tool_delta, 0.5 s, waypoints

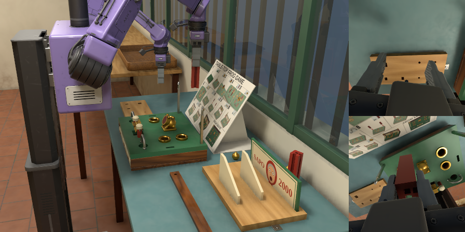R 84 327 1330, -1 100 -1, 0 -1 -100, 33. L -62 484 1636, 0 100 -1, 4 0 -100, 69. Base. Camera 653, 0 38 92, 100 0 0

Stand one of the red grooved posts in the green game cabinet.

R495501498501500499490 L496501498500501500500 B499500596
